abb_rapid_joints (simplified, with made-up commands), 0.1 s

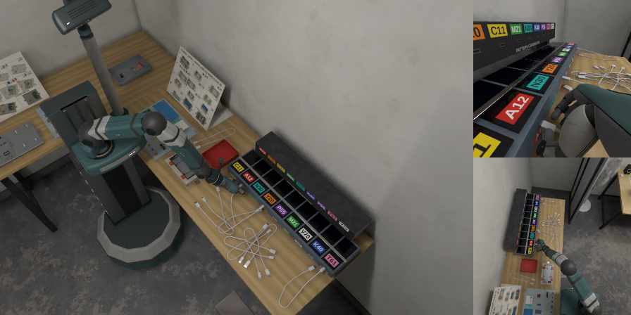R joints -41 62 96 -26 55, 534 456 28, -4 61 -79, 100 0 -5, 10, tips 18 29 107, 18 64 107, 7 43 70. Torso joints 711. Base. Camera 1323 -140 1703, -46 34 -82, 63 78 -3
MoveAbsJ [-40.7,61.5,95.8,-25.7,54.7], v10, fine, tool0;
g_MoveTo 9.7;
Set_thumb [17.7,29.1,106.6];
Set_index [17.8,64.3,107.5];
Set_middle [6.6,43.4,70.1];
Set_torso [710.6];
Set_base [0.0,0.0,0.0];

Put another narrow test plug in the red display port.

MoveAbsJ [-40.6,61.6,95.9,-25.8,54.6], v10, fine, tool0;
g_MoveTo 9.9;
Set_thumb [17.7,28.9,106.6];
Set_index [17.5,64.5,107.9];
Set_middle [6.6,43.4,73.9];
Set_base [-0.1,0.0,0.0];
